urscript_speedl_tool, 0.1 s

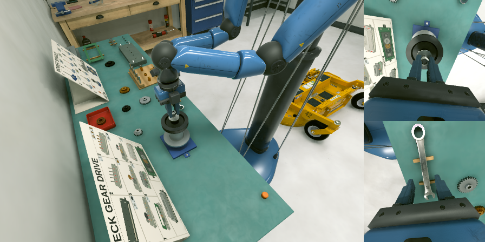R -96 596 772, 0 100 0, -86 0 -50, 50. L -66 470 466, 0 100 0, 89 0 45, 18. Base. Camera 673, -5 75 66, 100 7 0

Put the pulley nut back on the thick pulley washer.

speedl(in_tool([0.000, 0.000, 0.000, 0.00, 0.00, 0.00]), a=5) # right
rq_move(119) # right
speedl(in_tool([-0.003, -0.003, 0.027, 0.00, 0.00, 0.00]), a=5) # left
rq_move(255) # left
set_base([0.000, 0.000, 0.00])
